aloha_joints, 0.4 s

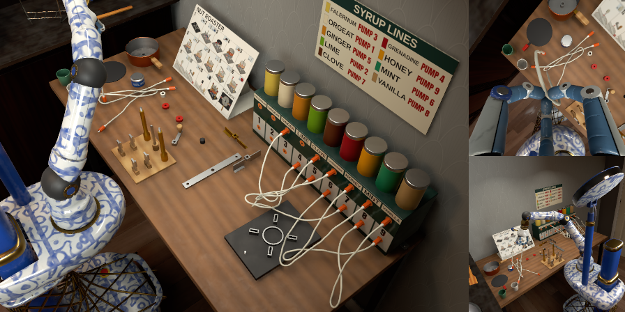R joints -10 35 76 67 141 -83 -29, 385 438 347, 14 28 -95, 27 -93 -24, 6, tips 0 -12 133, 10 5 133, -9 5 133. Torso joints 513. Base. Camera -15 -992 1324, 38 53 -76, 81 -59 0
[-0.182, 0.618, 1.328, 1.161, 2.464, -1.456, -0.510, 0.04, 0.000, -0.012, 0.133, 0.010, 0.005, 0.133, -0.009, 0.005, 0.133, 0.513, 0.000, 0.000, 0.000]

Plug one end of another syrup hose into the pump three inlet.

[-0.253, 0.616, 1.313, 1.064, 2.441, -1.457, -0.475, 0.00, 0.000, -0.009, 0.131, 0.004, 0.003, 0.129, -0.005, 0.003, 0.130, 0.513, 0.000, 0.000, 0.000]
